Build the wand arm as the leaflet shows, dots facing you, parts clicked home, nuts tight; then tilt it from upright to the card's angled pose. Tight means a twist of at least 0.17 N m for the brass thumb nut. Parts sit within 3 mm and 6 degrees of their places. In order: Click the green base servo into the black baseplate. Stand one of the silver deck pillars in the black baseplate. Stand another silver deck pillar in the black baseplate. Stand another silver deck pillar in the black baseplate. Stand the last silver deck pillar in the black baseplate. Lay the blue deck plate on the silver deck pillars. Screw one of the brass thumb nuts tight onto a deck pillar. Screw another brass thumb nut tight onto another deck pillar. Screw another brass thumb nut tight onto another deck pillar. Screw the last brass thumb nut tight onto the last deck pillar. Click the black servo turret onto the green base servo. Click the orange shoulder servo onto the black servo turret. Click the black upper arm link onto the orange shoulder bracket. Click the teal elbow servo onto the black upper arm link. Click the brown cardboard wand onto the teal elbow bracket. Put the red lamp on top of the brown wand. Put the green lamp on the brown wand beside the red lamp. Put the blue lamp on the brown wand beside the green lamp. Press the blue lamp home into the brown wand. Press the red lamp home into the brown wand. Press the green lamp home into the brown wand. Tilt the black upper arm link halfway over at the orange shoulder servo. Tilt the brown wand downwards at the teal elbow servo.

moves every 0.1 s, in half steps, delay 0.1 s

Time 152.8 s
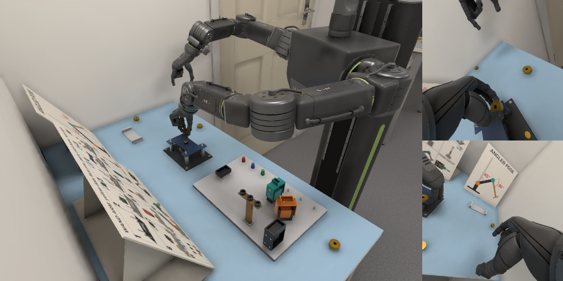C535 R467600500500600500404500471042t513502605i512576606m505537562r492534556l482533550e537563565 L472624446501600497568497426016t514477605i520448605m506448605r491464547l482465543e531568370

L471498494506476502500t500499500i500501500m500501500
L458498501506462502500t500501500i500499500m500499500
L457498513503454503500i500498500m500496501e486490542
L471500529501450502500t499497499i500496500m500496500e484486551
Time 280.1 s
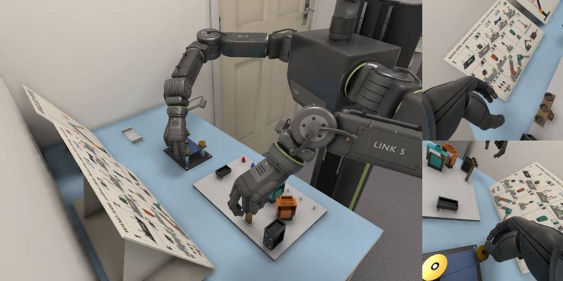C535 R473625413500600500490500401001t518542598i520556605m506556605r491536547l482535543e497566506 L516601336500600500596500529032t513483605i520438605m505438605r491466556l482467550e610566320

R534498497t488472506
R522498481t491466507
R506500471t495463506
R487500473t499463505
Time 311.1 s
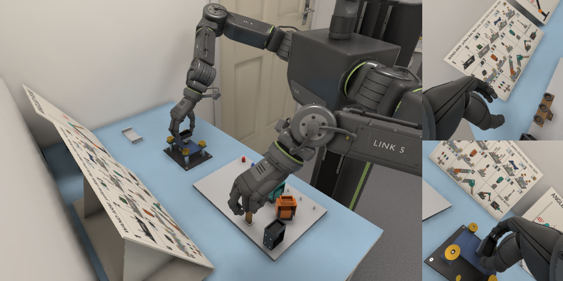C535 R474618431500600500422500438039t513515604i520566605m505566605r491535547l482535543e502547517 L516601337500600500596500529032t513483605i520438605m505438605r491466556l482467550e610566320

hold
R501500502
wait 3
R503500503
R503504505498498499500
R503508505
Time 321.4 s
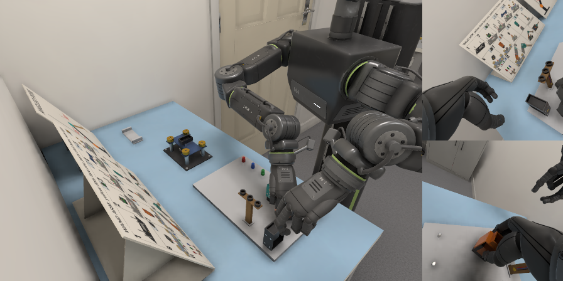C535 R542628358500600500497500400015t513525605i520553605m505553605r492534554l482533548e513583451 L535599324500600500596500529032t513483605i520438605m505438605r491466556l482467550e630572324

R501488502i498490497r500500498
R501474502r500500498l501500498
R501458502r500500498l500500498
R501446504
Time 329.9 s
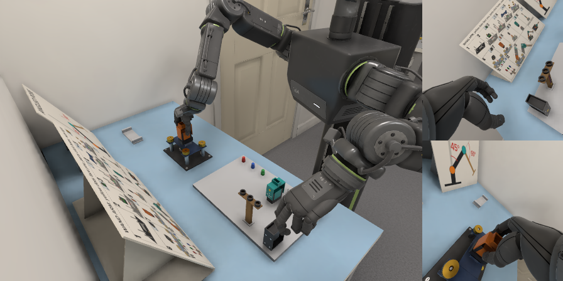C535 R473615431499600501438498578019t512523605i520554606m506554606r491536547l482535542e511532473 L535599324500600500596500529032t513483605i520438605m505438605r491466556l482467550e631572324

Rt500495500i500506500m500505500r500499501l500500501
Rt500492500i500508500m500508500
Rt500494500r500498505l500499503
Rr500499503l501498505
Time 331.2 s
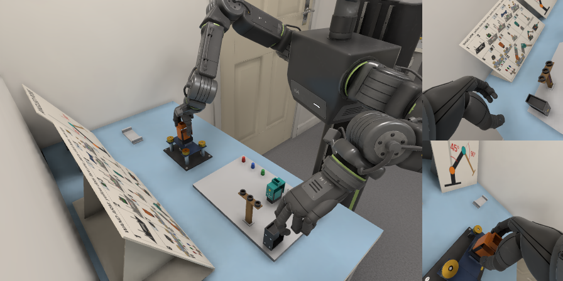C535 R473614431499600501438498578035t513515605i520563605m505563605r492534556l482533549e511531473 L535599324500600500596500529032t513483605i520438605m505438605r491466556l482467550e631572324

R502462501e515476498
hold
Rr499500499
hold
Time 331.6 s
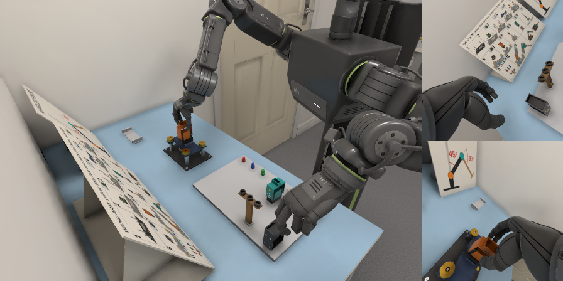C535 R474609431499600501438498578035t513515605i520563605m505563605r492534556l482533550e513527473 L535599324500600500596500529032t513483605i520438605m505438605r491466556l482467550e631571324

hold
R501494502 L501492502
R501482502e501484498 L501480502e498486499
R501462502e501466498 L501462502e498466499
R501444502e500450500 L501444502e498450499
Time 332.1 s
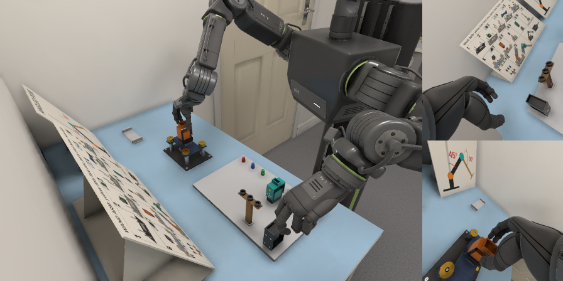C535 R474608431499600501438498578035t513515605i520563605m505563605r491534555l482532550e513527473 L535598324500600500596500529032t513483605i520438605m505438605r491466556l482467550e631571324

R503434503e501442502 L501432502e496442499
R501434502e501442502 L501432502e496442499
R501440502e500444500 L501438502e496444499
R501454502e497450495 L501454502e500444500
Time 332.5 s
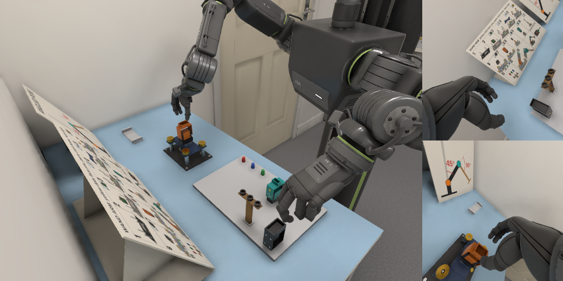C535 R474598431499600501438498578035t513515605i520563605m505563605r491534555l482532550e513518474 L535588324500600500596500529032t513483605i520438605m505438605r491466556l482467550e630563324

hold
hold
hold
hold
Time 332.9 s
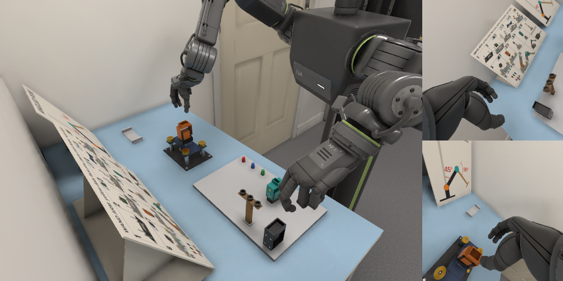C535 R474593431499600501438498578035t513515605i520563605m505563605r491534555l482532550e513511473 L535583324500600500596499529032t513483605i520438605m505438605r491466556l482467550e631556324

R501484513500488500500 L498496514500492500500t500503500i500497500m500497500
R499470527500478500500 L496500530500486500500t500509500i500491500m500491500
R496460553498464499500 L491526547500478500500t500513500i500488500m500488500
R494458579498456499500 L489556561500474500500t500510500
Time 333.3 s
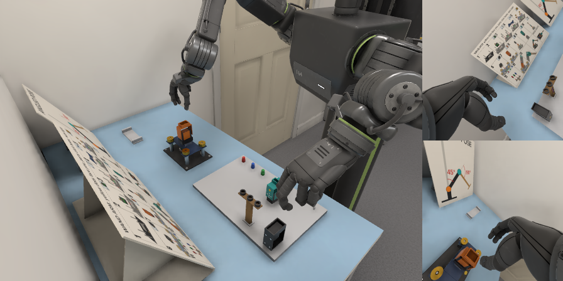C535 R473590433499600501433498574035t513515605i520563605m505563605r491534555l482532550e513510476 L535583326500600500594499533042t512488605i520433605m505433605r491466556l482467550e630556324

R493462598499452498500e515454618 L487582563500470500500
R493468606501450498500 L488596559499470502500
R493474608501450498500 L490604551499470502500
R495478609500450500500e519496649 L493606542499470502500
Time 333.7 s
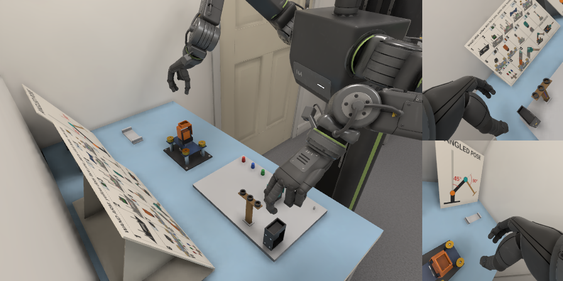C535 R472585448499600500415499553035t513515605i520563605m505563605r491534555l482532550e516502494 L532596335501600500588500548057t512495605i520426605m505426605r491466556l482467550e626554323

R494482610500450500500e516524666 L496592530500472500500
R494486610501450498500e516554679 L498574520499476502500
R493490612501450498500e522580683 L501552513499484502500
R492492612501452498500e533600680 L502534507
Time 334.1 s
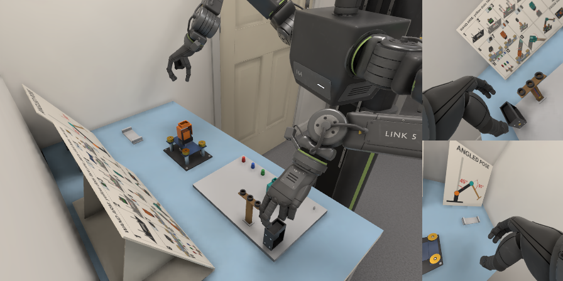C535 R471582466500600500404500527035t513515605i520563605m505563605r491534555l482532550e518504520 L531611340500600500579500561057t512496605i520426605m505426605r491466556l482467550e618554321

R493494612500452500500e546618669 L501518502
R492496612500452500500e557630651
R493500612500450500500e567640631
R493504608500450500500e572634607
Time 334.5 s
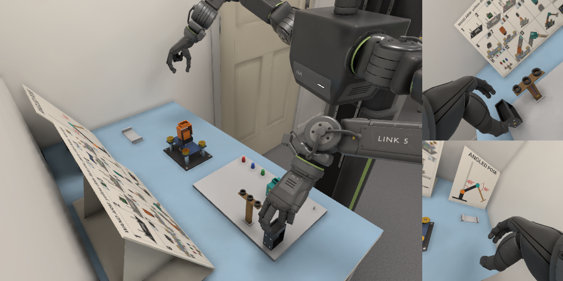C535 R469581483500600500400500500035t513515605i520563605m505563605r491534555l482532550e525521548 L531615340499600500578501563057t512496605i520426605m505426605r491466556l482467550e617555321

R494510594502454501500e565614579
R497516572502462501500e549586549
R498518543502474501500e530554527
R500520521e513532512
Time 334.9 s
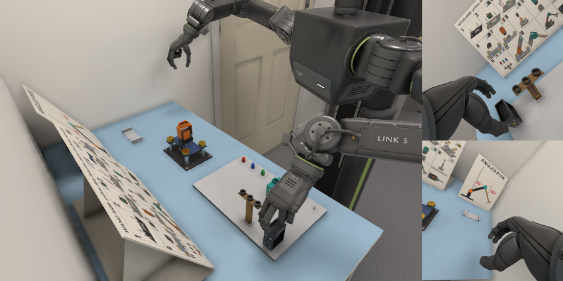C535 R468582498500600500403500475035t513515605i520563605m505563605r491534555l482532550e536541563 L531615340499600500578500563057t512496605i520426605m505426605r491466556l482467550e616555321

hold
hold
hold
hold
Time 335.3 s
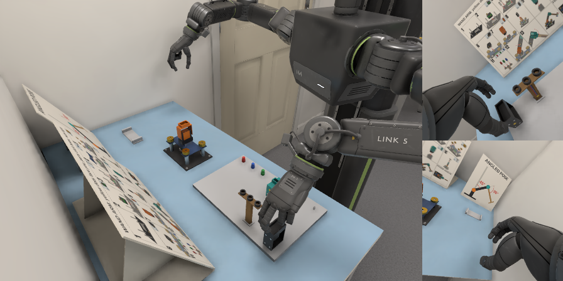C535 R468585500500600500404500471035t513515605i520563605m505563605r491534555l482532550e538545565 L531615340499600500578500563057t512496605i520426605m505426605r491466556l482467550e616555321

hold
hold
L502500499
R502500499
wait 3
L502510501501500498500
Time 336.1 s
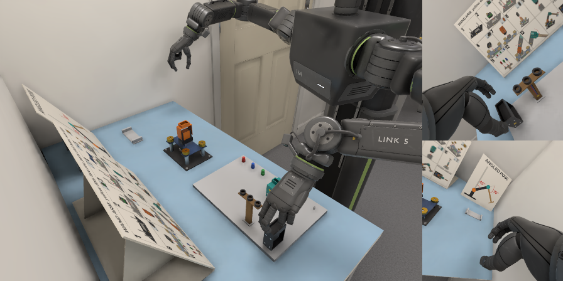C535 R468585499500600500404500471035t513515605i520563605m505563605r491534555l482532550e538545565 L531615340499600500578500563057t512496605i520426605m505426605r491466556l482467550e617555321

L502522501
L502540501
L502552501
L502554501
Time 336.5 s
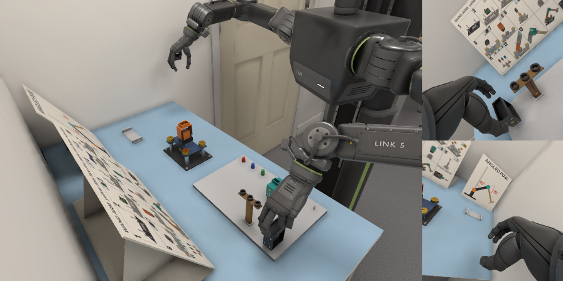C535 R468585499500600500404500471035t513515605i520563605m505563605r491534555l482532550e538545565 L531619340500600500578500563057t512496605i520426605m505426605r491466556l482467550e615555320

L502546499
L502528501
hold
hold
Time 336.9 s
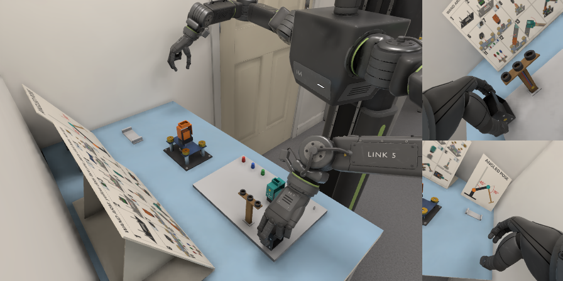C535 R468585499500600500404500471035t513515605i520563605m505563605r491534555l482532550e538545565 L532626340501600500578499563057t512496605i520426605m505426605r491466556l482467550e613556320

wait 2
Lt500495500i500506500m500506500
Lt500489500i500511500m500511500
Lt500489500i500512500m500512500
Lt500498500i500501500m500501500
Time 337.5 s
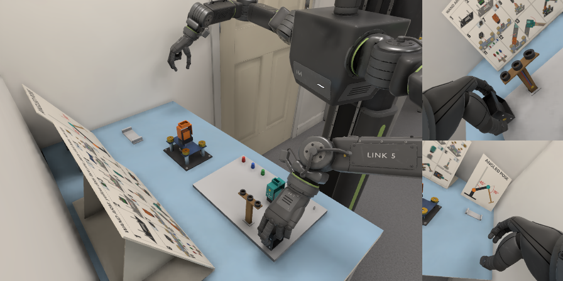C535 R468585499500600500404500471035t513515605i520563605m505563605r491534555l482532550e538545565 L532626340500600500578500563048t512491605i520431605m505431605r491466556l482467550e613556320

Lt501493499i499502499m500502499r500500499l500500499
L502500501t501485498i499506499m500505498r500500497l500500498
Lt501482497i499509499m500508498
Lt501484497l501500498
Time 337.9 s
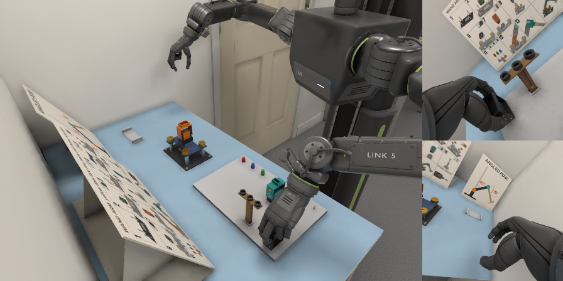C535 R468585499500600500404500471035t513515605i520563605m505563605r491534555l482532550e538545565 L532626340500600500578500563040t513487604i520434605m505434605r491466555l482467549e613556320

L502496501t501483497i499511499m499510498r500500498l501500498
L500490500r500500498
L500482500i499511498r500500498l500500498
L502472501t501482496r500500498l500500498
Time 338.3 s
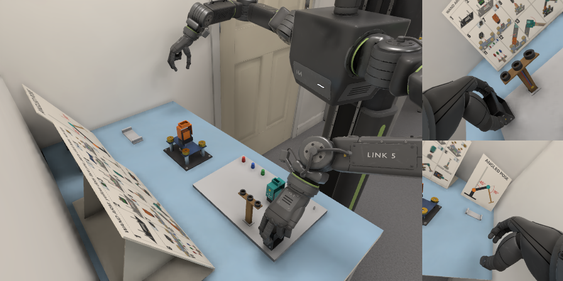C535 R468585499500600500404501471035t513515605i520563605m505563605r491534555l482532550e538545565 L532626340500600500578500563038t513486605i520435606m505435605r491466552l483467547e613556320

L502462501
L502448501m500509498r500500498l500500498
L499432502
L498418508
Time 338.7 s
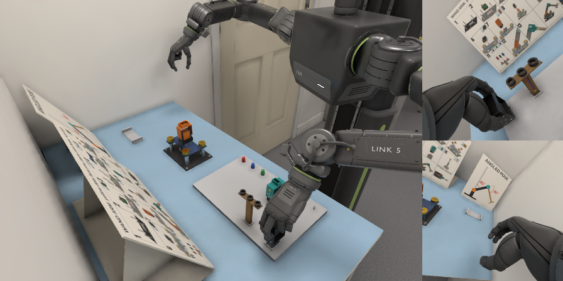C535 R468585499500600500404500471035t513515605i520563605m505563605r491534555l482532550e538545565 L531620340500600500578500563038t512487604i519436605m505436605r492466550l482467545e615555320

L490404520r500499498l500499499
L480394536
Re499500498 L468396553e440462493
L461410564e420436496
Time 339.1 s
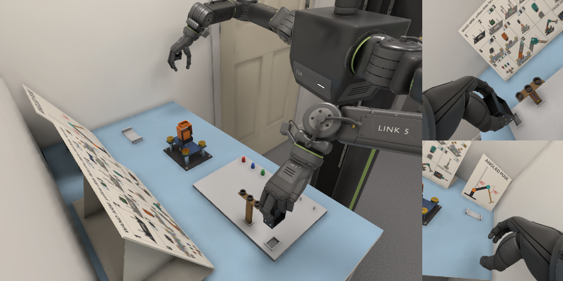C535 R468585499500600500404500471035t513515605i520563605m505563605r491534555l482532550e538545565 L530606342500600500578500563038t512487604i519436605m505436605r492466548l482466543e615554320

L458424569e410410502
L454432576e398392515
R502498501 L449436587e388382531
L441444600e376374550
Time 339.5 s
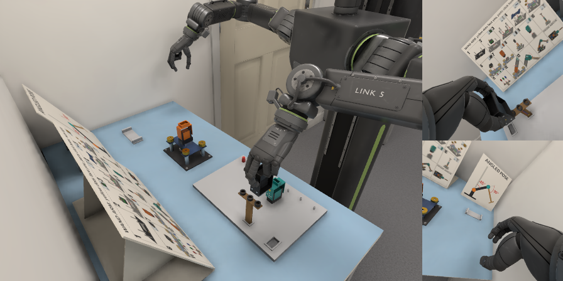C535 R468585499500600500404501471035t513515605i520563605m505563605r491534555l482532550e537545565 L523593353500600500578500562038t512487604i519436605m505436605r492465547l482466543e601542320

L434452608e374368573
L431460614e376366596
L430468615e384378611
L430474615e392398619
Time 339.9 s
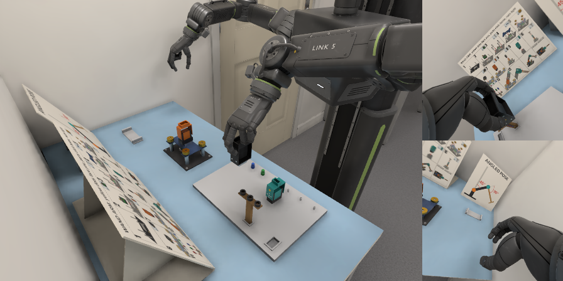C535 R468585499500600500404501471035t513515605i520563605m505563605r491534555l482532550e537546565 L512585370501600500578499563038t512487604i519436605m505436605r492465547l482466543e581521330

L430480615e399430617
L430486617e402458612
L430490617e411468618
L429496619e417480620
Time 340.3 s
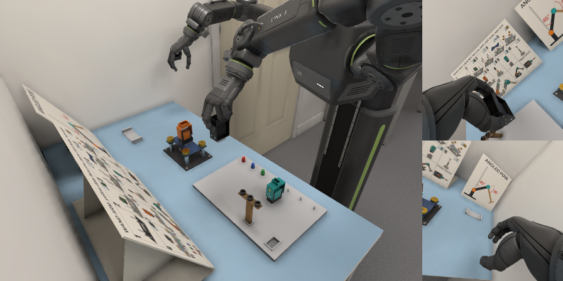C535 R468585499500600500404501471035t513515605i520563605m505563605r491534555l482532550e537546565 L501581388501600499578500563038t512487604i519436605m505436605r492465547l482466543e563507349

L429500619e421494617
L429504619e423512611
L430510617e427528606
L428518615e429540605
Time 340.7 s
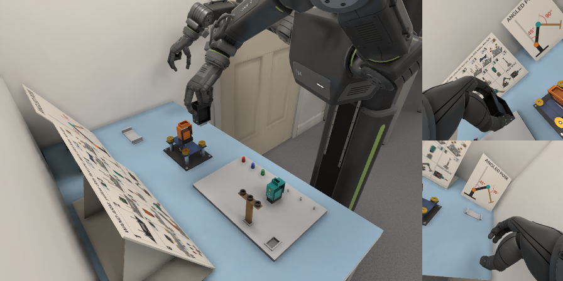C535 R468585500500600500404501471035t513515605i520563605m505563605r491534555l482532550e538546565 L489581408501600499578500563038t512487604i519436605m505436605r492465547l482466543e550504369

L431526614t500481496r500499499l500499499e429564592
L442534596e433578568
L459540572e444582543
L476540541e461568520
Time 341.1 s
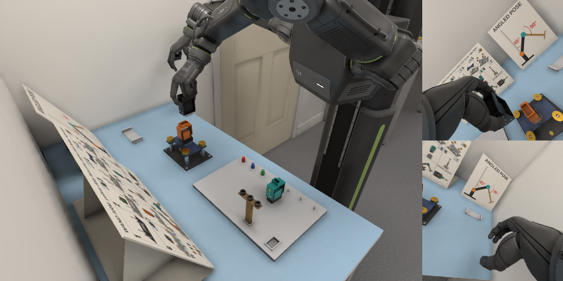C535 R468585500500600500404500471035t513515605i520563605m505563605r491534555l482532550e537545565 L477584426501600499578500563038t511487604i519436605m505436605r492465547l482465542e539512385

L489534518e474552505
L497526503e483538495
L500520500e488530492
L502514499e491522493
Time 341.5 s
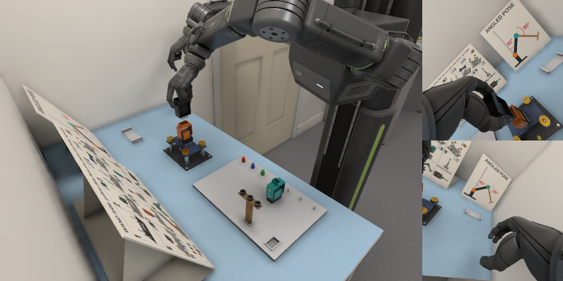C535 R468585499500600500404500471035t513515605i520563605m505563605r491534555l482532550e537546565 L474590431501600500578500563038t511487604i519436605m505436605r492465547l481465542e534521387

Le495514496
hold
hold
hold
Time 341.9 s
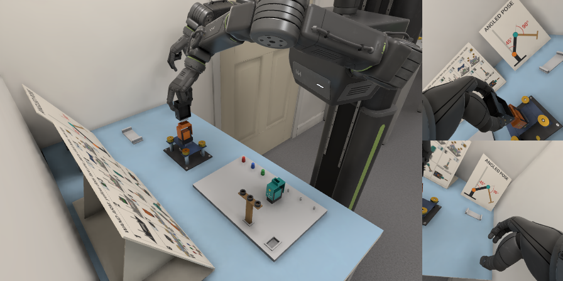C535 R468585499500600500404501471035t513515605i520563605m505563605r491534555l482532550e538546565 L474592432500600500578500563038t511487604i519436605m505436605r492465547l481465542e533524386

hold
Lt503481497i500509499r500499500
L503498497
hold
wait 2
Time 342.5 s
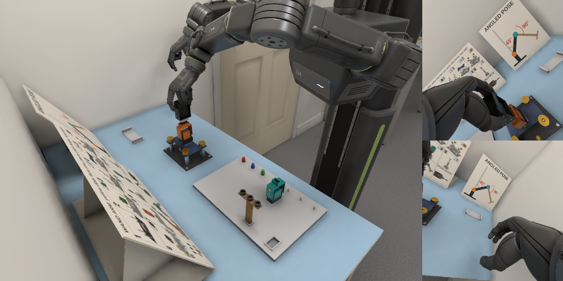C535 R468585499500600500404501471035t513515605i520563605m505563605r491534555l482532550e538546565 L474592431500600500578500563038t512487605i520436606m505436605r492464547l481465542e533524386

L501500496504500501500
L501502496506498502500
L501506496
L501510496
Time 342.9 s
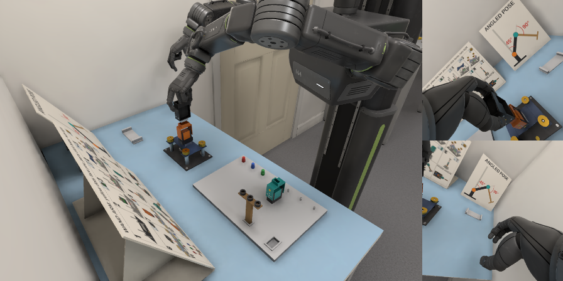C535 R468585499500600500404500471035t513515605i520563605m505563605r491534555l482532550e538546565 L474593431500600502578499563038t512487605i520436606m505436605r492464547l481465542e533524385

L502514499
L502518499
L502520499
L502518499e492522498
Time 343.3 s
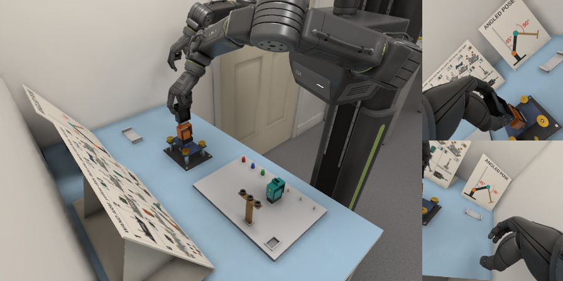C535 R468585499500600500404500471035t513515605i520563605m505563605r491534555l482532550e538546565 L473595431500600503577499563038t512487605i520436606m505436605r492464547l481465542e532525385

L502512499
hold
hold
hold
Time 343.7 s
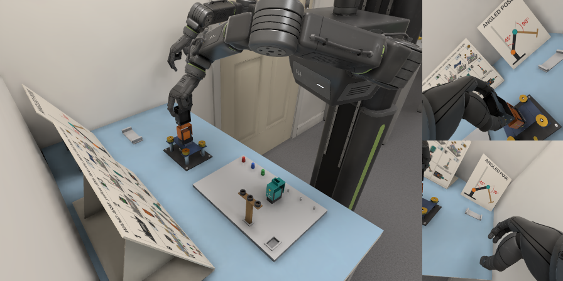C535 R468585499500600500404500471035t513515605i520563605m505563605r491534555l482532550e538546565 L473597431500600503577499563038t512487605i520436606m505436605r492464547l481465542e532528384

L502502499t502473493i499514497m500513497l500500501
L502504499t503468490i498517496m500515495
L502508499t503466489i498518496m499517495
L502514499
L502518499m499517495
L502520499
Lt503468490m500516495
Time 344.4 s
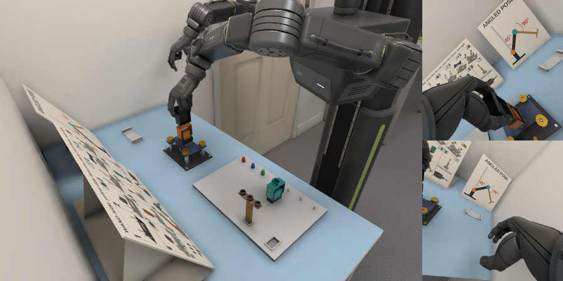C535 R468585500500600500404500471035t513515605i520563605m505563605r491534555l482532550e537546565 L473597431499600503577499563037t512486605i520436605m505436605r492464547l481465543e531528384

Lt503469490i498516496
L503508497t503470492m500515496
L503500497t503471492i499515497
L502492499t503469491i499516497
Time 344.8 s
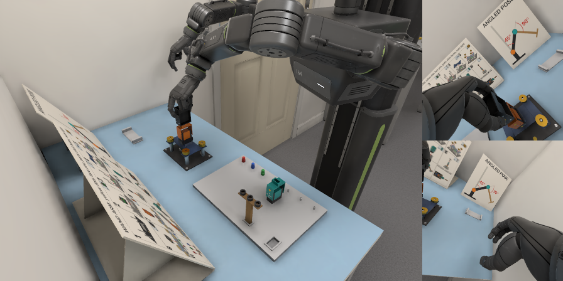C535 R468585500500600500404500471035t513515605i520563605m505563605r491534555l482532550e537545565 L474598431499600503577499563037t512487604i519437605m506436605r492464547l481465543e531529384

L502488499
L502488499
Lt502471492i498515497
Lt502473493i498514497m499513496
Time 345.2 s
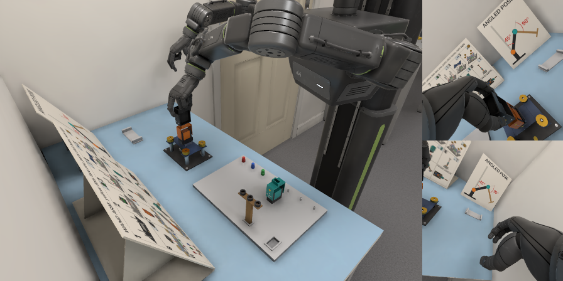C535 R468585499501600500404501471035t513515605i520563605m505563605r491534555l482532550e537546565 L473597431500600502577498563038t512487604i520437606m506436605r492464547l481465543e532528384

Lt502475494i499513497m499512496
Lt502477495i499512498m499511497
Lt502478496i499511498
R509494490500494500500t500499500i500501500m500501500 Lt501488498i499506499m500505498
R518490472500484500500 Lt500499500i499500500m501500500
R534488445500472500500 Lt500501500i500499500m500499500
R551490415500462500500 Lt500501500i500498500m500499500
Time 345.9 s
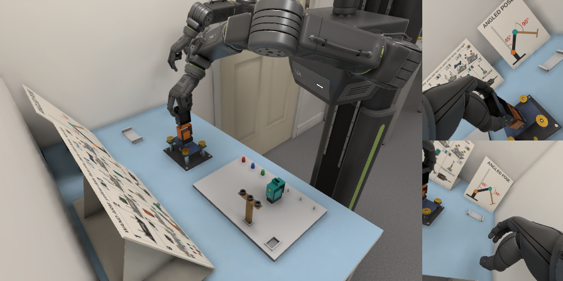C535 R469584497501600500406501467036t513515605i520564605m505563605r491534555l482532550e537545565 L473596431500600502577499563040t512489605i519436606m506435606r492464547l481465543e532528384

R563498393500454500500 L504494499t500501500i500498500m500498500
R569504380500450500500 L502492499t500502500i500497500m500497500e502490507
R572508375498450499500 L502480499t500507499i500493499m500492499r500501503l501501502e507480506
R574510375498450499500e446456449 L503462497i500493500l500501503e510468507
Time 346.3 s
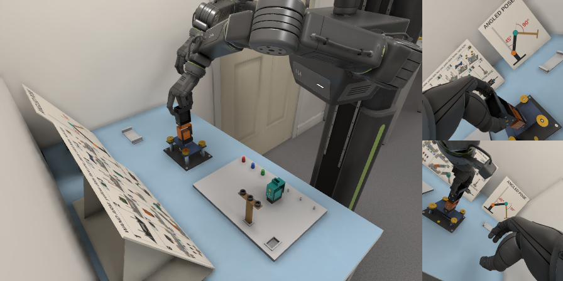C535 R478584481500600501417501445037t513515605i520564605m505564605r491534555l482532550e532542562 L473595431500600503577499563045t512490605i520433606m506432606r492464547l481465543e532527384

R574512375498450499500e440454440 L507452490500502500500t500504500i500495500r500502506l501502504e519456499
R574514375498450499500e436456430 L513450475500506500500m500499500r500500503l500500503e526446489
R572518375498448499500e433462421 L525456447500510500500t500499500r500500503l500500502e542430470
R574518375498448499500e432466410 L541460414500512500500r500500502e556426441
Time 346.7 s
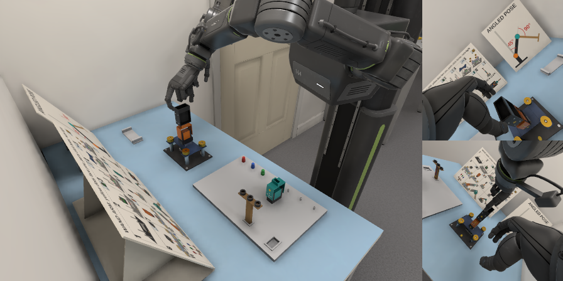C535 R489586461500600501435501424037t513514605i520564605m505564605r491534555l482532550e523534553 L474588429500600502579499562057t512496605i520427606m506426605r492465552l482466547e535521384

R574520375498448499500e432472402 L552466388500512500500l500500501e566436413
R574520375498450499500e435476392 L560472374499514498500r500501502l501501502e572456391
R572522375498450499500e439484385 L561480370499514498500e575478380
R572522375498450499500e443490378 L561484370499514498500e581498373
